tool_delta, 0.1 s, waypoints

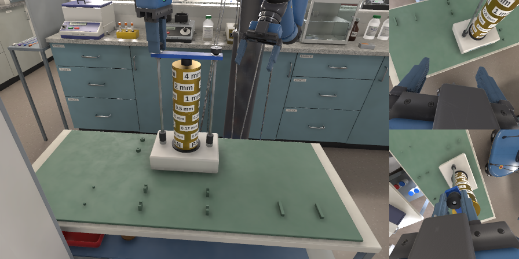R -91 177 646, 0 100 0, 32 0 95, 27. L 192 255 765, -31 82 -48, -84 0 54, 94. Base. Camera 547, 1 56 83, 100 -2 0

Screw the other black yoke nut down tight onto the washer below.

R500500498501501586473 L500501500 B500500500
